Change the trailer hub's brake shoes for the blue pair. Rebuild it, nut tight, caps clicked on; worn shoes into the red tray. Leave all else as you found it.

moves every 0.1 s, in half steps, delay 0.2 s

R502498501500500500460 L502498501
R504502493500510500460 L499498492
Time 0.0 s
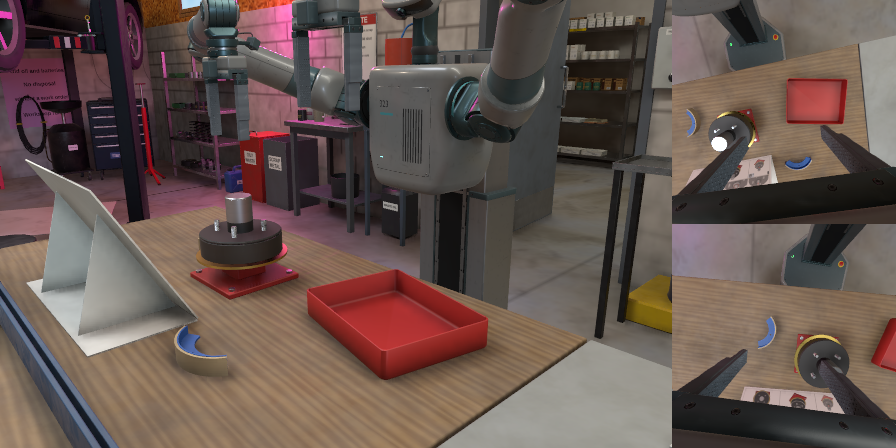C516 R441537564500600500559500419128e419482644 L498516487500600500559500420128e573465450

R507508479500524500460 L495498478500498500500
R512518461500552500486 L490500450500496500500
R517528442500582500500e506480443 L484500422500494500500
R519532430500610500500e511472434 L477500396500492500500
R519532427499628502500e515470429 L475498383500490500500
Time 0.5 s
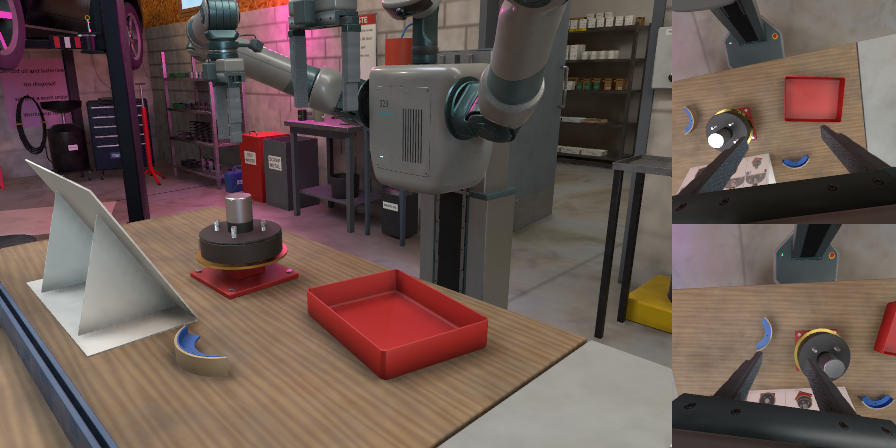C516 R442539559500600500543500410075e419481641 L497516482500600500560500420128e573466449

R519532430499636502500e516470430 L472498378499486502500
R517530433499640502500e519470433 L470498376499486502500
R517530436497642500500e523470431 L470498376497486500500
R517530433497642500500e525472430 L470500376497486500500
R518532432497638500500e529472425 L470498376497484500500
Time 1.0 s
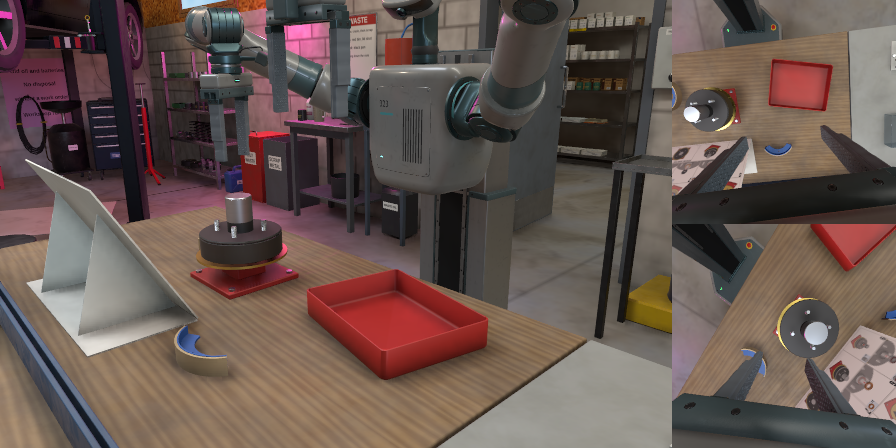C516 R446546544500600501450501414075e422474626 L491516456500600501567501426128e573471446

R518534429499630502500e530476421 L470498376497486500500
R518532434499608502500e529484425 L470498379497486500500
R515524445497580500500e523492438 L471498385496488502500
R511516465497548500500 L475498404
R504506485497524500500 L481496429496494502500
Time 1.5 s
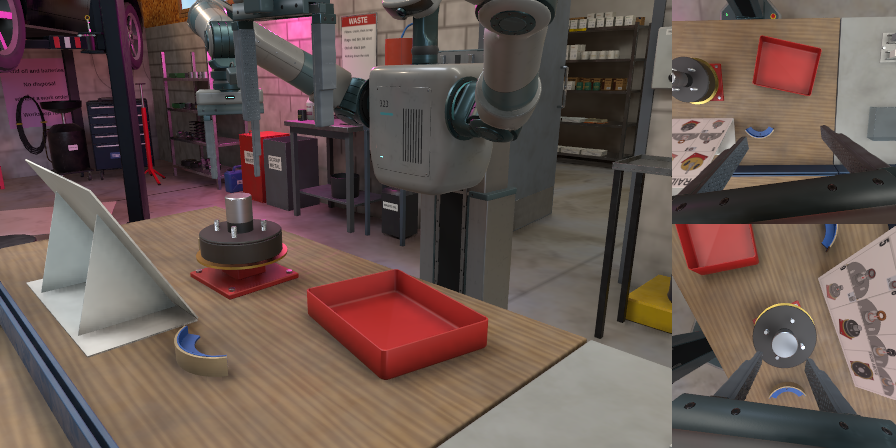C516 R450553529500600501400500491075e429468610 L484516429501600502575501433128e564474447

L488496459
R500498503
L498496496
hold
hold
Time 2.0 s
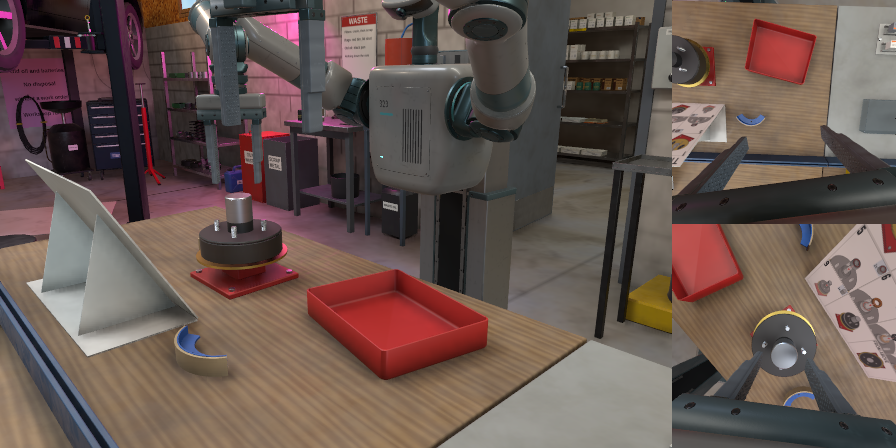C516 R451555525500600500400500507075e431467606 L481516416500600501577501436128e556476449

hold
hold
L501496506
R501496506 L501496508
L501494508
R501496506
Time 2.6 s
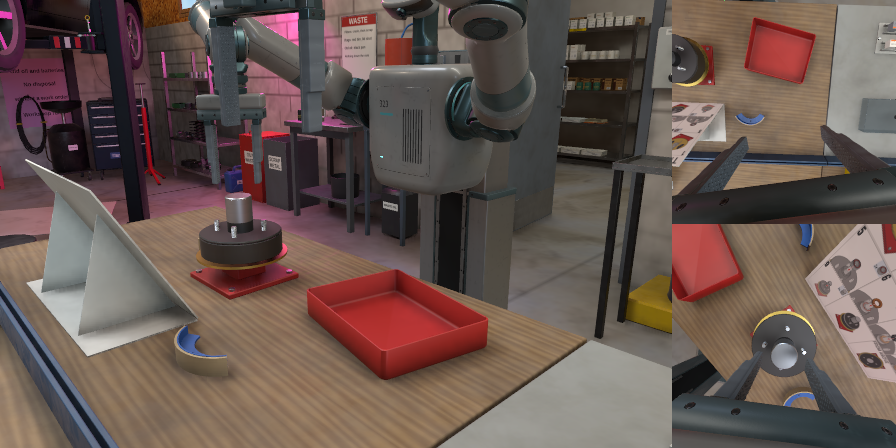C516 R451555525500600500400500507075e431467606 L481516416500600500577500436128e556476449

hold
hold
R500512503
R500528503
R500552503
R502568501
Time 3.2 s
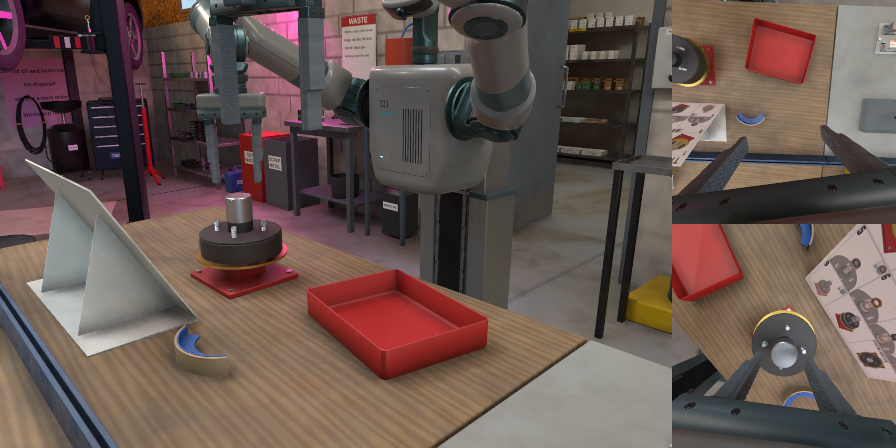C516 R451555525500600500400500507075e431467606 L481515416500600500577500436128e556476449

R502570501500500500500
R502560504
R500542503
R502528504500500500500 L502498504
R500514503
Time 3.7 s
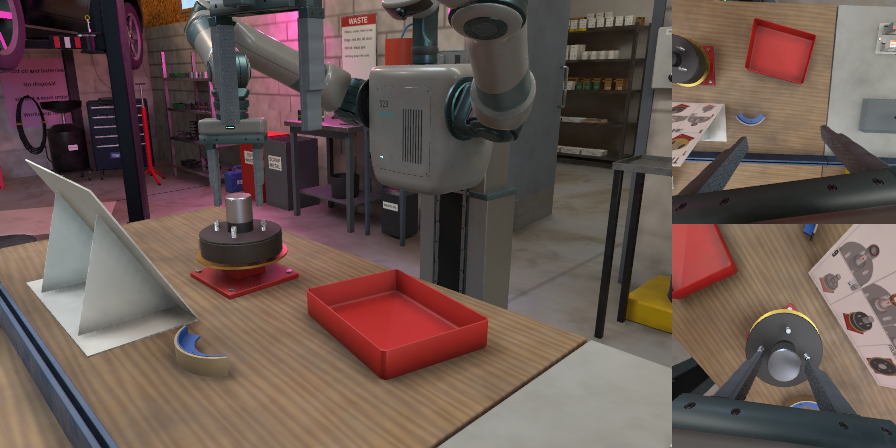C516 R451568525500600500400500506075e428474603 L481516416500600500577500436128e556476449

hold
hold
hold
R502498501500500500460
R502498501500500500460
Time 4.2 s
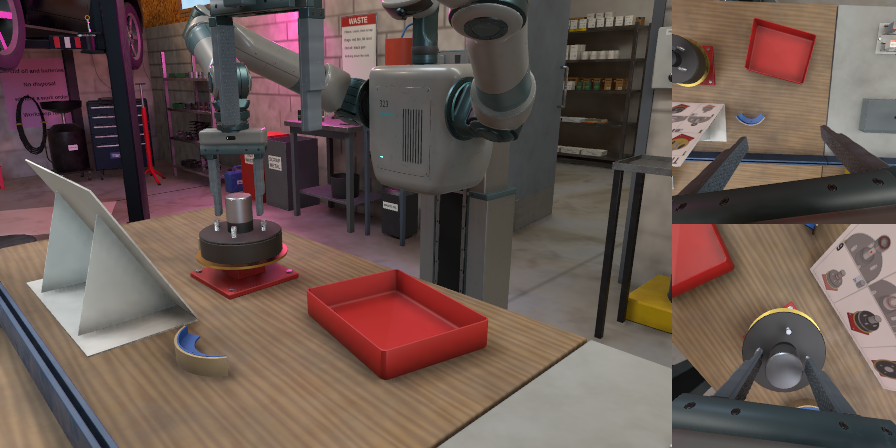C516 R451572525500600500400500506075e427476602 L481516416500600500577500436128e556476449

R502498501500500500460
R500498503500500500490
R500496503500500500490
R500482503500500500490e504490501
R500460503
R503430503
R503412500
